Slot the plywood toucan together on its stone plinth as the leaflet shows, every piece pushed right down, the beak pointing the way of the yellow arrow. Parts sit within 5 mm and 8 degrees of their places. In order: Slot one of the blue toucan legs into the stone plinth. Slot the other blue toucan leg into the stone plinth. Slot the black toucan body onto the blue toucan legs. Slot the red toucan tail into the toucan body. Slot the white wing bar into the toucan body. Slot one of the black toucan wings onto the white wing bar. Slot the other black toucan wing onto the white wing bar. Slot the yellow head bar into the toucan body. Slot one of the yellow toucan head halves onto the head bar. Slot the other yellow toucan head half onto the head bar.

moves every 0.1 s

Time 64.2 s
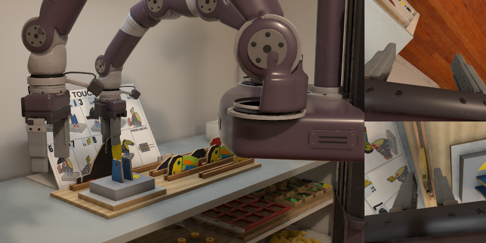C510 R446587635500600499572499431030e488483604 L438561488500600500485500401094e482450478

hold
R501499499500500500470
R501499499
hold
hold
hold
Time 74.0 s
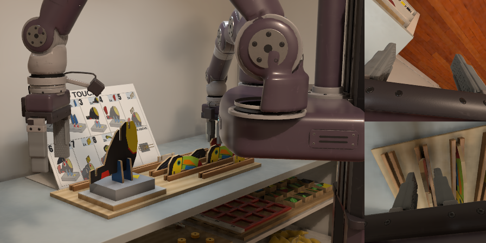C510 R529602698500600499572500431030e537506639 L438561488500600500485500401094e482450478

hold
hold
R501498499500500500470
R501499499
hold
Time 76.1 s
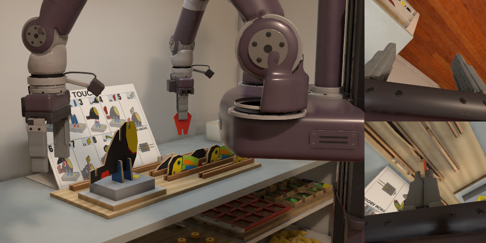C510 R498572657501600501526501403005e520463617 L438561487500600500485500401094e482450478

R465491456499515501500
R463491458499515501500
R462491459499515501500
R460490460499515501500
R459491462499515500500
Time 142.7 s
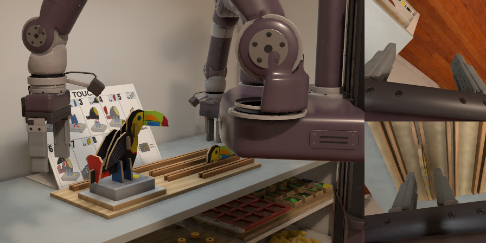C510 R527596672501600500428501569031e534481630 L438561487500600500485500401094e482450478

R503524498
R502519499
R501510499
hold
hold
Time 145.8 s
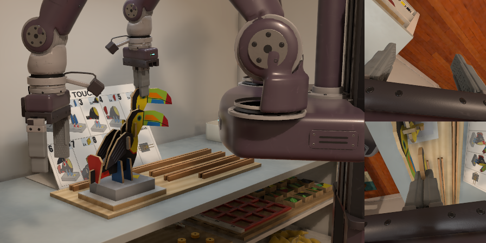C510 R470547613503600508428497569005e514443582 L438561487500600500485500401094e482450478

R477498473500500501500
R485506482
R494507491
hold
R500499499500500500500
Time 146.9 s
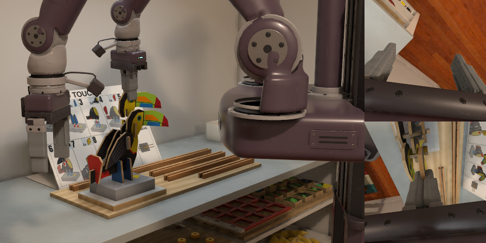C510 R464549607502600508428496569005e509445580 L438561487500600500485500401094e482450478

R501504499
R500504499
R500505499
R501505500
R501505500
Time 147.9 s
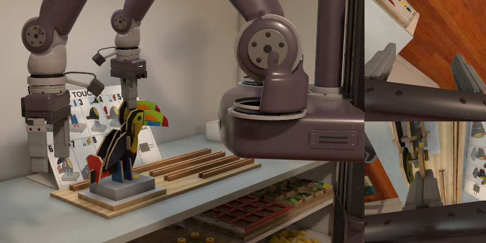C510 R464555607502600508428496569005e507448581 L438561487500600500485500401094e482450478

R501505500500500501500
R501505500
R501505500
R500504500
R500504500500500501500
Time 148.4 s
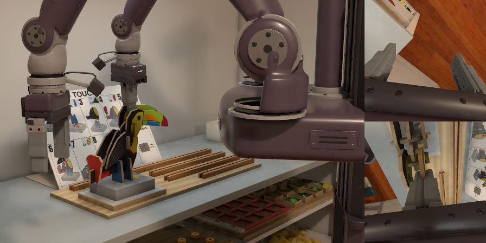C510 R463558607501600508428495569005e505449582 L438561487500600500485500401094e482450478

R501505500
R501505500499500501500
R501504499
R501504499
hold
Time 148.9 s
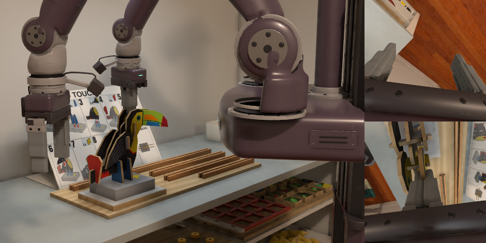C510 R463560607500600507428495569005e505450582 L438561487500600500485500401094e482450478

hold
R501500500
R501499500
hold
R501499499500500500510
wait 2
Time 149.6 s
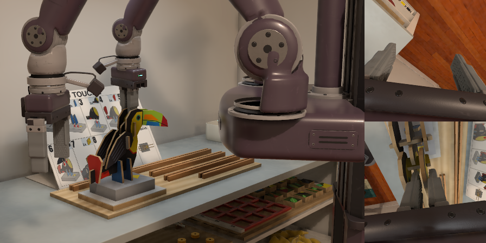C510 R463560607500600507428495569015e504451582 L438561487500600500485500401094e482450478

R501499500
hold
hold
R501486498
R501471496500499500526
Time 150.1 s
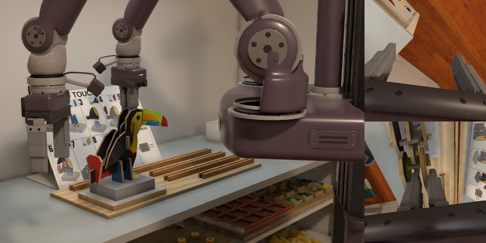C510 R463559607500600507428495569015e505449582 L438561487500600500485500401094e482450478

R500460489500495500500
R499458481499490499540
R497462470497485499540
R495469462496482499533
R494477458496481499500
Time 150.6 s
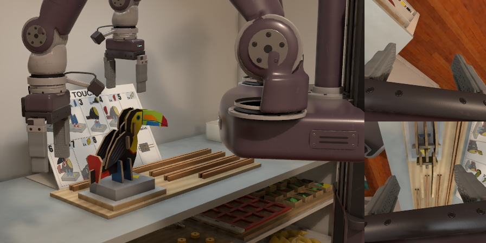C510 R461540595499600505416497554093e514440574 L438561487500600500485500401094e482450478

R494482456496482499500
R496488462497485499500
R498492472497489499500
R499496485498494499500
hold
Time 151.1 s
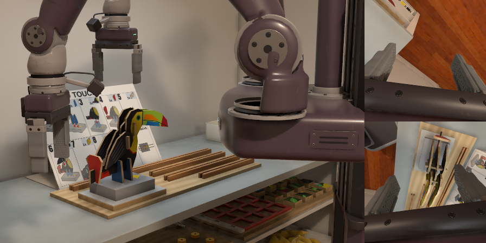C510 R458534579501600500405500533093e515438568 L438561487500600500485500401094e482450478

R501499499
hold
hold
hold
hold
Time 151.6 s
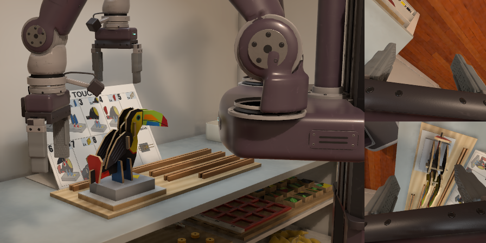C510 R458534579501600500405501532093e515438568 L438561487500600500485500401094e482450478

hold
hold
hold
hold
hold
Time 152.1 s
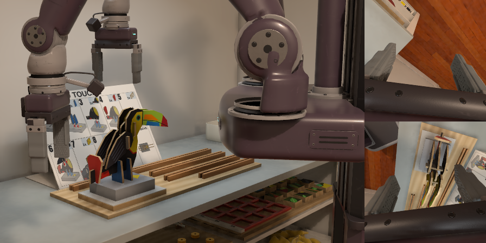C510 R458534579501600500405501533093e515438568 L438561487500600500485500401094e482450478

done
